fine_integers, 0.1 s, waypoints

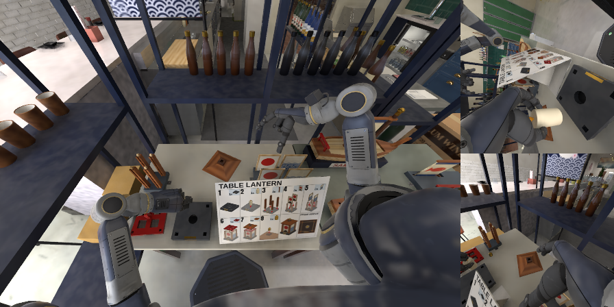R 422 -243 389, -9 49 -87, 99 17 0, 96, tips 15 -12 123, 24 105 124, 6 106 125, -10 40 67, -22 39 60. L 387 103 173, 54 -20 -82, 36 93 0, 32, tips 14 -23 125, 24 -71 125, 6 -69 126, -10 -43 56, -22 -42 51. Base. Head -15 51. Camera 106 -21 753, 61 -17 -78, -27 -96 0
42233,-24269,38891,-17379,-20663,-4626,9600,1505,-1227,12299,2378,10541,12433,617,10630,12534,-972,3982,6657,-2164,3934,5974,38655,10284,17298,4648,24894,-1409,3168,1440,-2303,12463,2380,-7053,12542,574,-6890,12554,-1011,-4259,5584,-2178,-4198,5106,0,0,0,-2698,8879

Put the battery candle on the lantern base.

42312,-24278,38860,-17385,-20663,-4624,9600,1492,-1200,12307,2382,10544,12432,543,10631,12533,-976,3984,6641,-2148,3936,5968,35591,9149,13545,6258,24646,-1958,1775,1608,-3254,12219,2305,-6452,12427,565,-6547,12464,-1059,-4215,5633,-2137,-4196,5105,0,0,4,-2698,8879
